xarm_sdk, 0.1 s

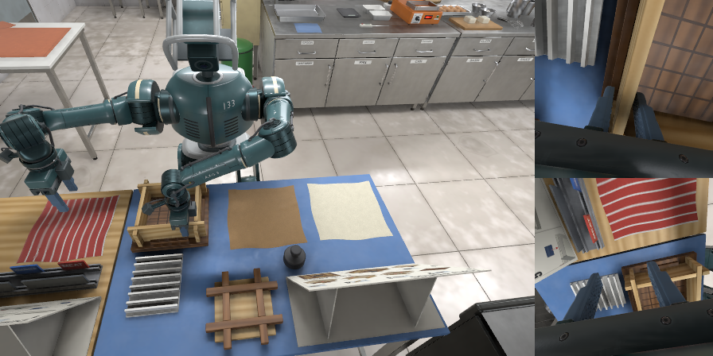R 390 -372 253, 0 0 -100, -100 1 0, 60. L 391 -100 70, 1 -1 -100, -100 0 -1, 28. Base. Camera 940 58 862, -68 12 -72, 13 99 4
right.set_servo_cartesian([390.4, -372.0, 253.4, -180.0, -0.2, -90.4])
right.set_gripper_position(460)
left.set_servo_cartesian([391.2, -100.2, 69.6, -179.5, -0.4, -90.0])
left.set_gripper_position(214)
base.move(0.0, 0.0, 0.0)

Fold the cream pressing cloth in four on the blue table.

right.set_servo_cartesian([390.3, -372.0, 253.3, -180.0, -0.2, -90.5])
left.set_servo_cartesian([391.2, -100.1, 74.6, -179.5, -0.5, -90.0])
base.move(-0.1, 0.2, 0.0)
